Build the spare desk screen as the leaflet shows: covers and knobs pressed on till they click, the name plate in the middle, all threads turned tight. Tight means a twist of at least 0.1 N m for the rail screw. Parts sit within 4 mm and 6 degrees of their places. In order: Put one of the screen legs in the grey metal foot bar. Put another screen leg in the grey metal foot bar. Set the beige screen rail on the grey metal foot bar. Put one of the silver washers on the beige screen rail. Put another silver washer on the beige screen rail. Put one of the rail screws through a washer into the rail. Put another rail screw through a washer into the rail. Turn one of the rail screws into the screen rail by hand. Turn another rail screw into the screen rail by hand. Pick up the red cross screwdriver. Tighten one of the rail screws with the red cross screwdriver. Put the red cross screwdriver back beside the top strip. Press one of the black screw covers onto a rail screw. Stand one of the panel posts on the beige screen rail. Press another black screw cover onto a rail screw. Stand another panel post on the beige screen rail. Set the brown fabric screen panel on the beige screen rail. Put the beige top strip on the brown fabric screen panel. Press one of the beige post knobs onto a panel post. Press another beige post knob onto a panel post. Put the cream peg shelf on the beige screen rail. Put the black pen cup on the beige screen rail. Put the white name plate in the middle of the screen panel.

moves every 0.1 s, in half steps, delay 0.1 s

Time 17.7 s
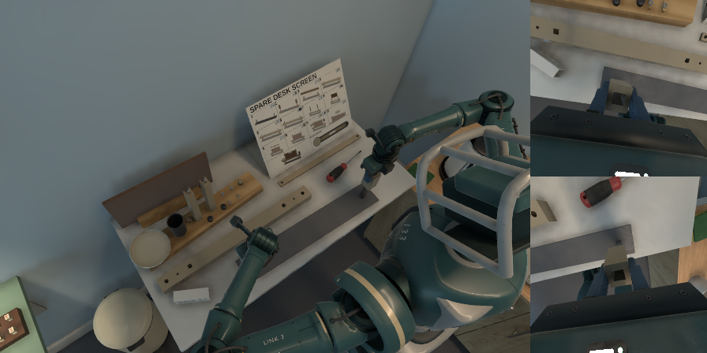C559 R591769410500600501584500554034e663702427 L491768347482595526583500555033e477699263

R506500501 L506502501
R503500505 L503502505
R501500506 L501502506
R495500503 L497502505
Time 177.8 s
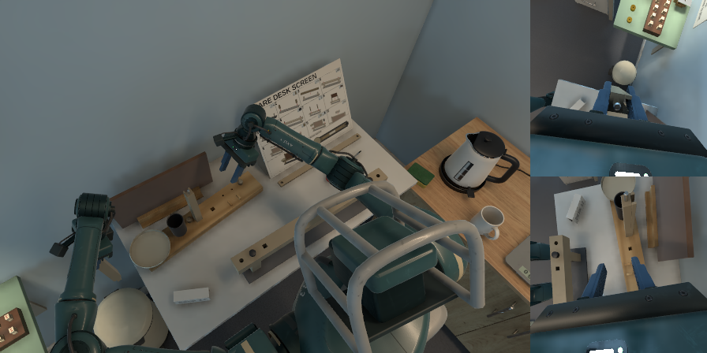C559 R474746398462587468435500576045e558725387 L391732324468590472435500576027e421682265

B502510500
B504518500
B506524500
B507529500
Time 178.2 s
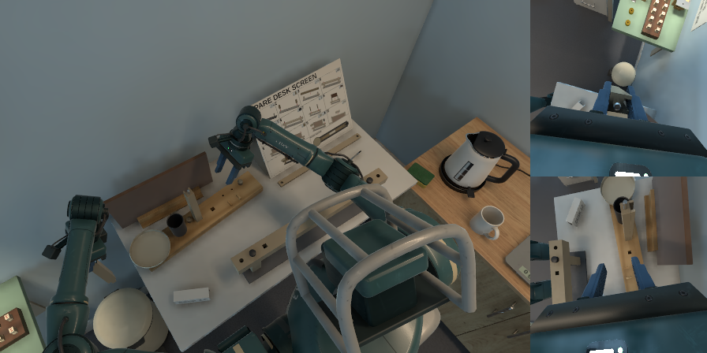C559 R467746396462587468436500576045e552725384 L384732321468590472435500576027e414682263

B507532500
B507533500
B508533500
B507530500
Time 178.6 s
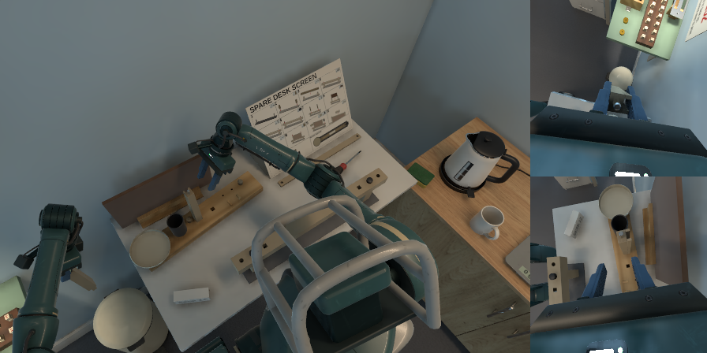C559 R454746390462587468435500576045e538725379 L371732316468590472435500576027e401682257

B506525500
B504520500
B503513500
B502506500
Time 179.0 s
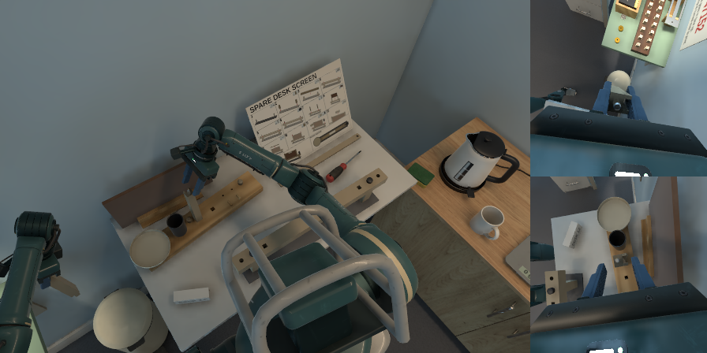C559 R445746387462587468435500576045e530725376 L362733312468590472435501576027e392682254

hold
hold
hold
hold
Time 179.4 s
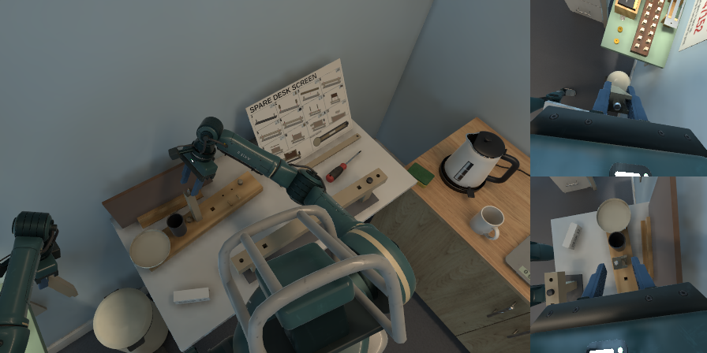C559 R445746387462587468436500576045e530725376 L362732313468590472435500576027e392682254

hold
hold
R500514500
R500530500
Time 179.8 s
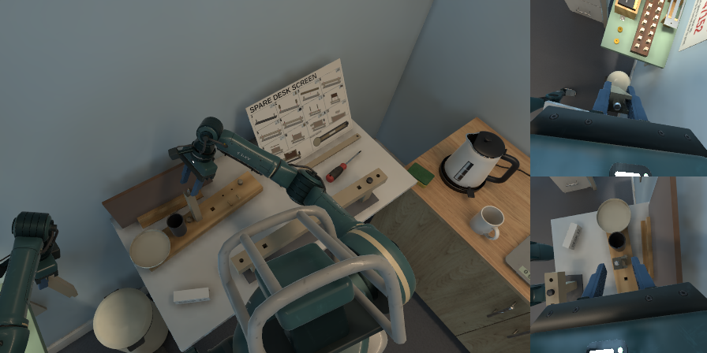C559 R445747387462587468435500576045e530725376 L362732313468590472435500576027e392682254

R500536500
R498532500
R500522500
R500508500
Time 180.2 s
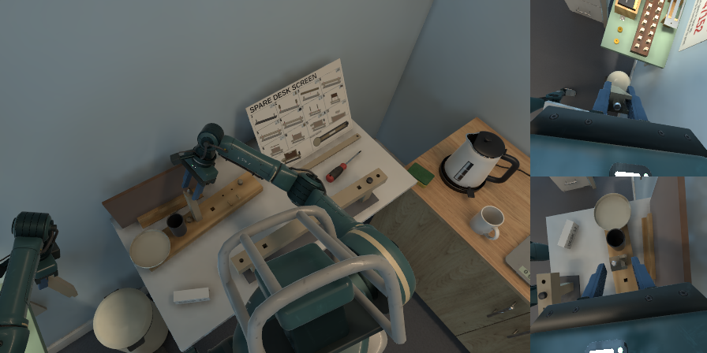C559 R444754387462587468435500576045e530729375 L362732313468590472435500576027e392682254

hold
hold
R497506497
R493516494
R488530491
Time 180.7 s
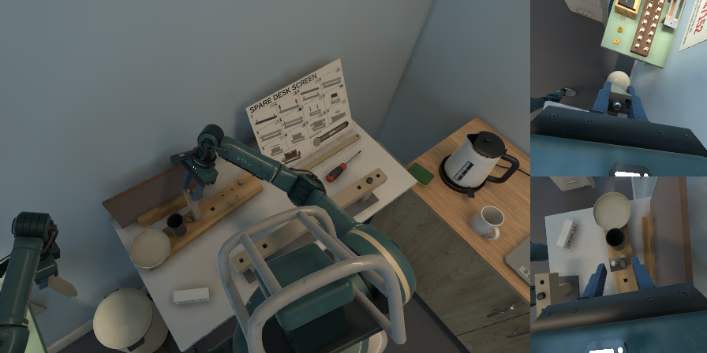C559 R444755387462587468435500576045e530729374 L362732313468590472435500576027e392682254

R484536488
R486530489
R492520492
R497510495
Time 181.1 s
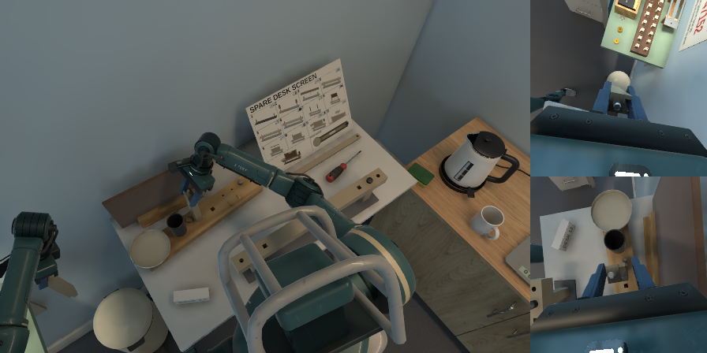C559 R441761385462587468435500576045e529731373 L362733313468590472435500576027e392682254

R498504498500502500500
R500500500
R500500500500500500460
R500500500500500500460
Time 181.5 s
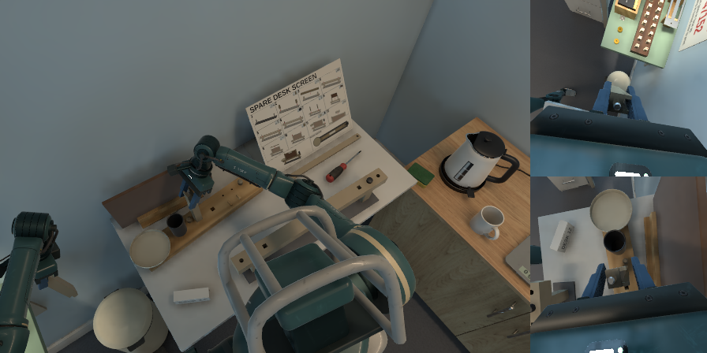C559 R441762384462587468436500577045e529732372 L362732313468590472435500576027e392682254

R500500500500500500460
hold
hold
hold
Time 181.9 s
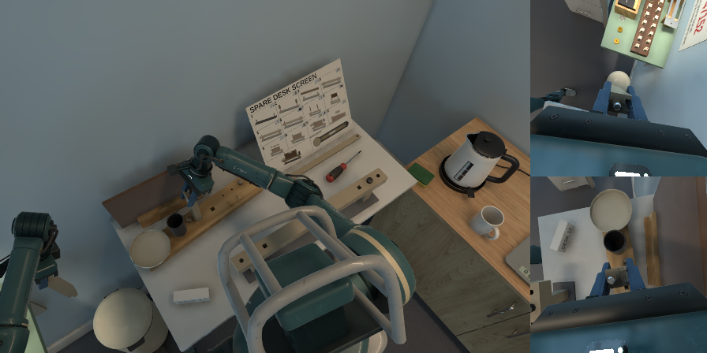C559 R441762384462587468436500577027e529732372 L362732313468590472435500576027e392682254

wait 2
R500488500 L513498505500508500500
R500474500 L530496513500518500500
R500454500 L556490525500534500500
R500442500 L578488534500548500500
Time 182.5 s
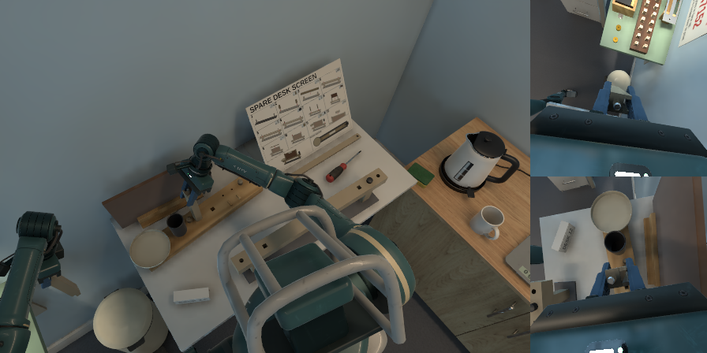C559 R441760384462587468436500577027e528731372 L365732314466590474440500580027e392681254

R500448500 L594488540500556500500
R500464498 L599488543500560500500
R500484498 L600486545498560498500
R500494500 L600486545498560498500e507480524
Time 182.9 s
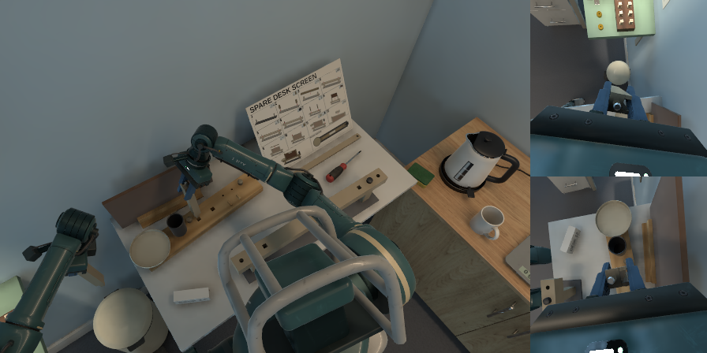C559 R441750384462587468436500577027e527726374 L383730322458590489476500597027e392680254

L604486546500562500500
L603488544500560500500
L603488544500560498500
L605488544500562498500
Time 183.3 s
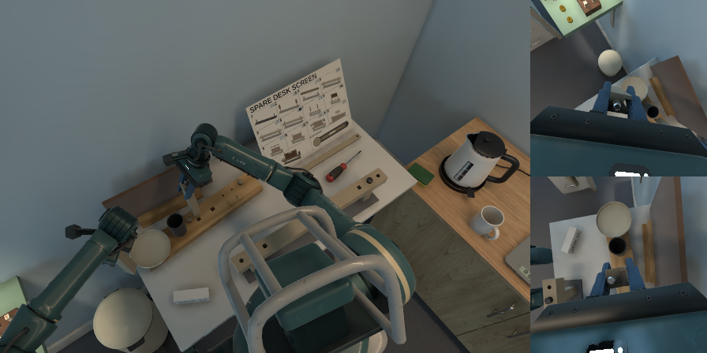C559 R441749384462587468436500577027e527726374 L408726333458590510526501597027e395675263

L605486544500560500500
L603486544500560500500e522480550
L601488541500558500500
L592488537500554500500
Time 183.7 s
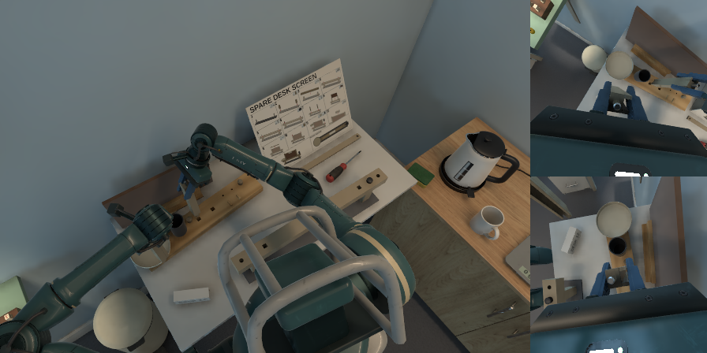C559 R441749384462587468436500577027e527726374 L431724343467590528566501575027e399672274

L568492526500540498500
L542494516500524498500
L519496508
L505498503500502500500
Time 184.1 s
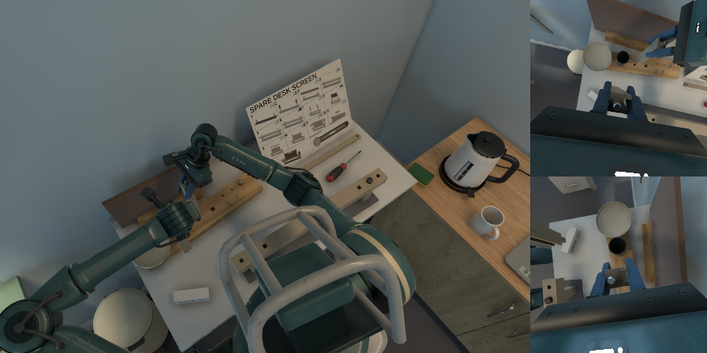C559 R441749384462587468436500577027e527726374 L443722347475590535583501556027e401671278

hold
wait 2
B498497500
L500500500 B496492500
B493486500
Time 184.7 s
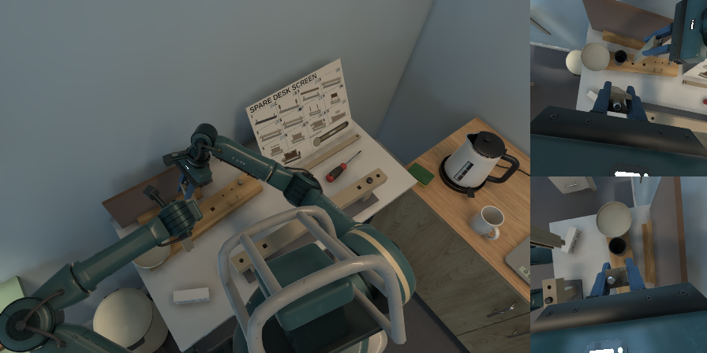C559 R441749384462587468436500577027e529726374 L445722348476591535583501556027e403671279

B490481500
B488476500
B486472501
B484469501
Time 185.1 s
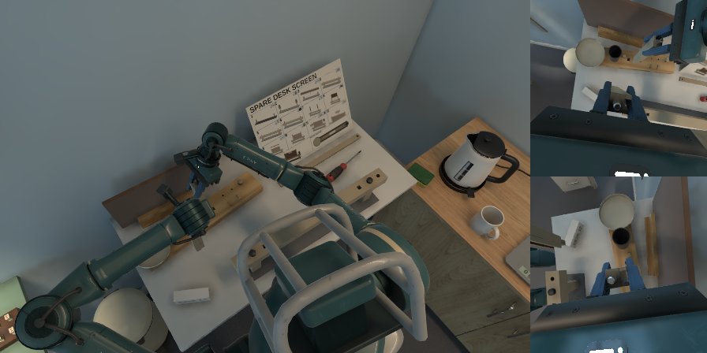C559 R451749385462587468436500577027e540726376 L455722349476590535583501556027e414671281

B483466500
B482465500
B481464500
B481464500
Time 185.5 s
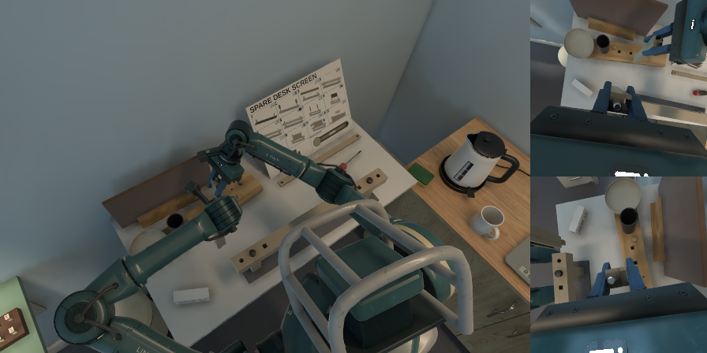C559 R468749387462587468436500577027e557726378 L471722351476590535583501556027e431671283

B482465500
B483466501
B485469501
B486473500
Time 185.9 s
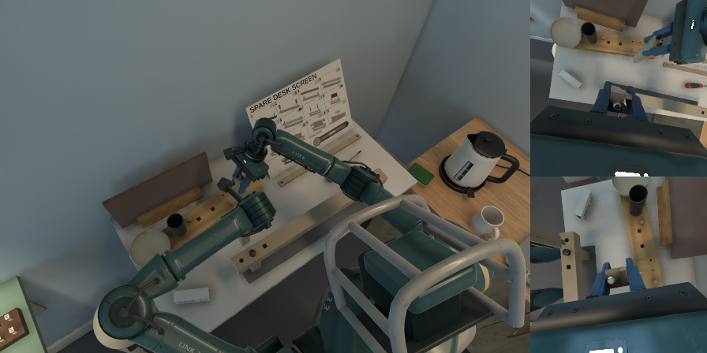C559 R484749389462587468436500577027e573726380 L488722353475590535583501556027e447671285

B488477500
B491482500
B494487500
B496493500
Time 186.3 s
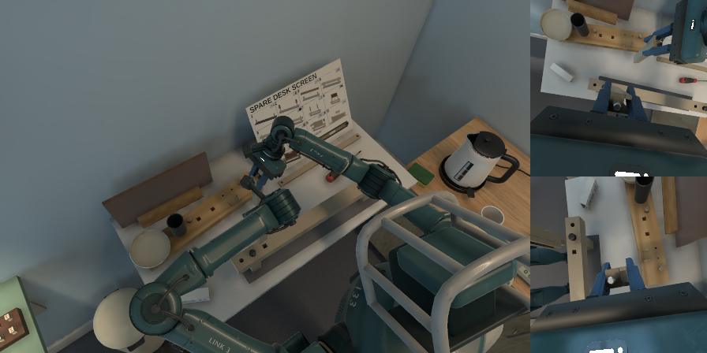C559 R495749391462587468436500577027e582726381 L499722355475590535583501556027e456671286

hold
hold
hold
hold
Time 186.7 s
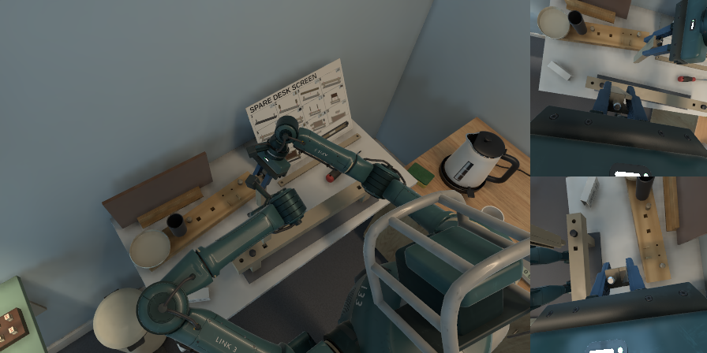C559 R496749391462587468436500577027e583726381 L499722355475590535583501556027e457671286

hold
hold
hold
L502514500
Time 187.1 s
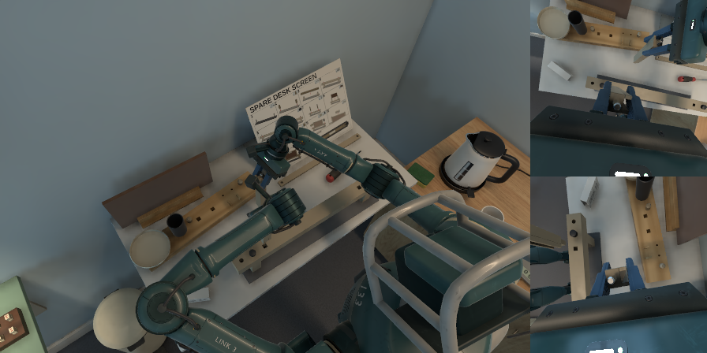C559 R496749391462587468436500577027e583726381 L499722355476590535583501556027e457671286

L503528503
L503534503
L504532501
L504520501
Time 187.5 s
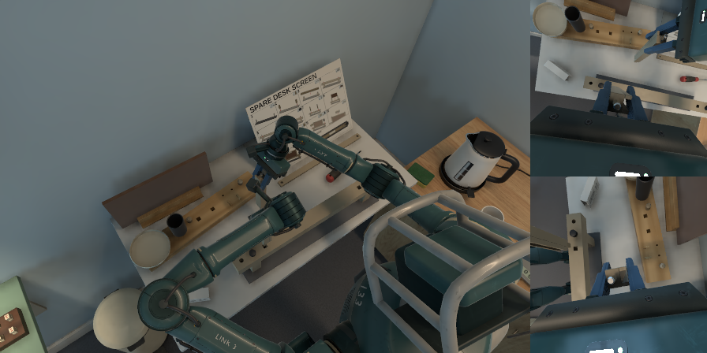C559 R496749391462587468436500577027e583726381 L500729355475590535583501556027e457674287

hold
hold
hold
L498506500
L500512500
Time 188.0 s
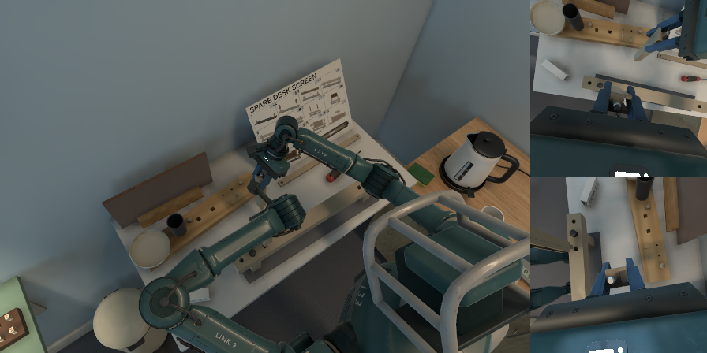C559 R496749391462587468436500577027e583726381 L500730355475590535583501556027e457675288

L500516500502502500500
L500514500
L500512500
L500510500
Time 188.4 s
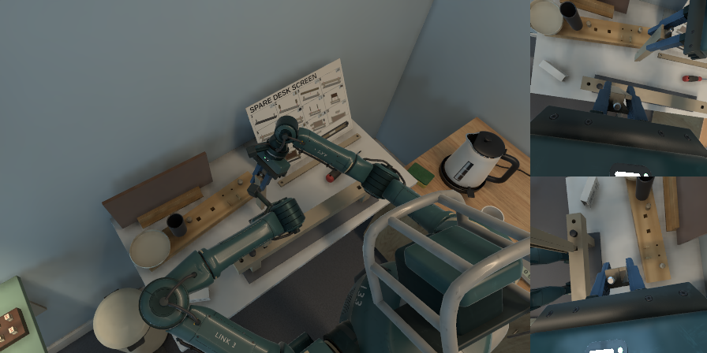C559 R496749391462587468436500577027e583726381 L500733355476590536583501555027e456677288

L500510500
L500508500
hold
L500502500
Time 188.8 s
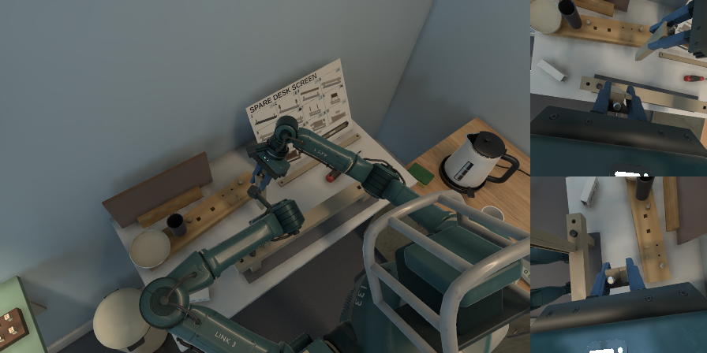C559 R496749391462587468436500577027e583726381 L500735355476590536583501555027e456678288

hold
hold
L500510500
L500520500
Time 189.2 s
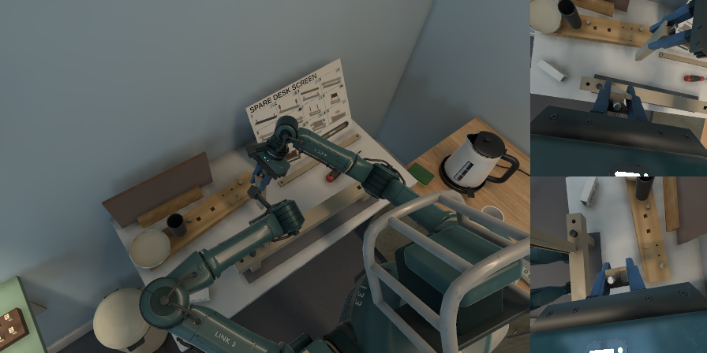C559 R496749391462587468436500577027e583726381 L500736355476590536583501555027e456678288

L500522500
L500516500
L500510500
hold
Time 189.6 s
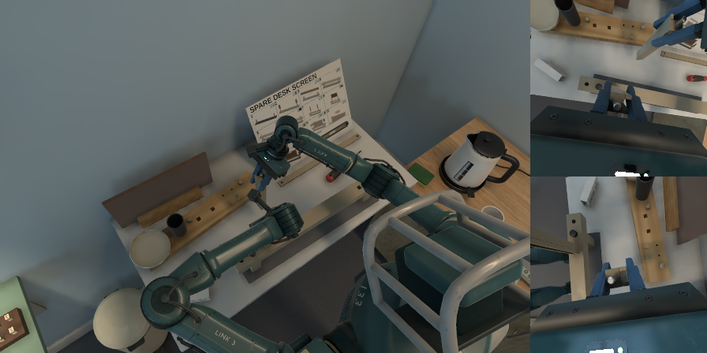C559 R496749391462587468436500577027e583726381 L500740355476590536583501555027e456680289

hold
R508488492500492500500 L500502500500500500518
R517472481500482500500
R530448468500468500500
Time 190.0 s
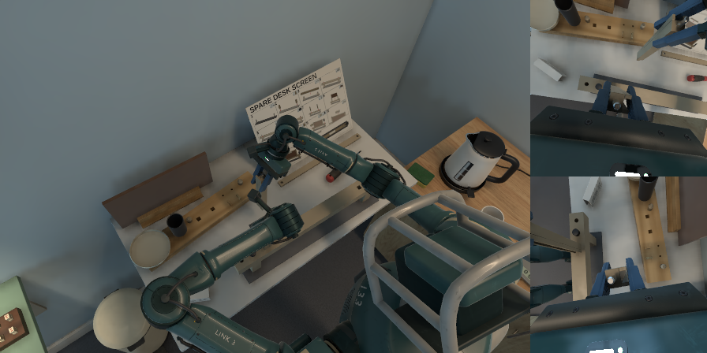C559 R498746389464587466431500572027e583725382 L500740355476590536583501555037e456680289

R544432452500454500500e510464521
R556424441500444500500e518446531
R564426435500438498500e524438532
R572438428500438498500e526444529
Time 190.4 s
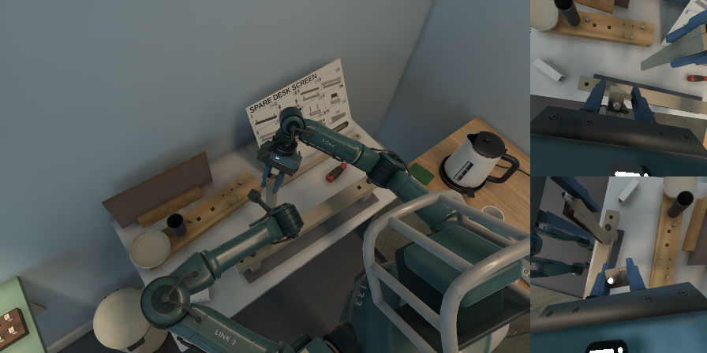C559 R508731377479587456409500541027e586715387 L500740355476590536583501555045e456680289

R577452421498436498500e529448525 L500496498
R582466418498436498500e532452522 L503486495
R584478417498438498500e532452520 L507472489
R584486417498440500500e531452517 L513448478
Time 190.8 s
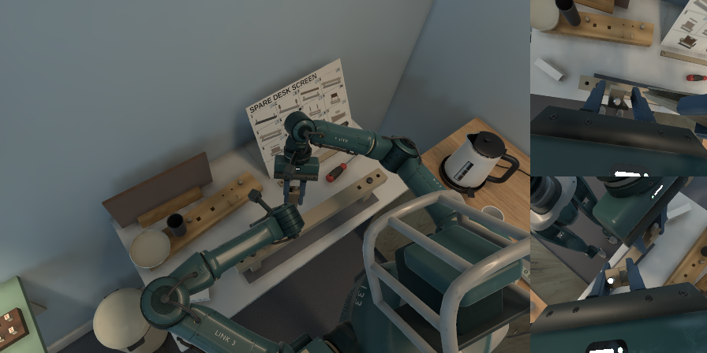C559 R525723360502587451400500496027e593705392 L501737354476590536583501555045e456678288

R584492417498440500500e524452512 L517426469
R584492420498442498500 L513410462
R578496425498448498500 L499410459
R556500445500460498500 L472430453
